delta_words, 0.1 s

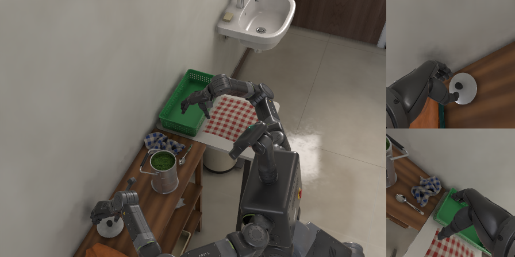R 3 1483 1391, 0 100 0, -95 0 31, 96, tips 15 -12 123, 21 106 124, 4 106 125, -13 107 122, -28 104 102. L -345 1583 923, 0 100 0, 96 0 -27, 46, tips 15 -17 124, 21 -77 125, 4 -78 125, -12 -78 122, -28 -80 109. Base. Camera 1656, 0 75 66, 100 1 0

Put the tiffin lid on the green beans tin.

R right 0 L down 10 open 1t500500500i500501500m500500500r500501500l500500500 B500500500
